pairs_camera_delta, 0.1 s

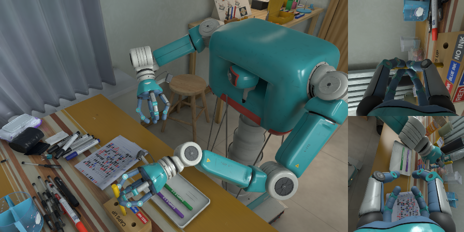R -60 7 799, 23 96 -17, -96 19 -22, 39, tips 0 -26 123, 26 0 123, 0 26 123, -26 0 123. L -136 207 631, -81 45 -36, -32 16 93, 8, tips 0 10 121, 11 0 121, 0 -11 121, -11 0 122. Base. Camera 680, 0 -79 -61

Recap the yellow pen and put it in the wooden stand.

R: grip=+1 thumb thumb_x=+0 thumb_y=+1 thumb_z=+0 index index_x=+0 index_y=+0 index_z=+0 middle middle_x=+0 middle_y=+0 middle_z=+0 ring ring_x=+0 ring_y=+0 ring_z=+0 | L: position x=+2 y=+7 z=+7 rotation rx=-1.2 ry=-0.9 rz=+1.1 grip=-8 thumb thumb_x=+0 thumb_y=-26 thumb_z=-21 index index_x=-37 index_y=+0 index_z=-36 middle middle_x=+0 middle_y=+36 middle_z=-36 ring ring_x=+38 ring_y=+0 ring_z=-38 | base forward=+0 left=+0 turn_left=+0.0
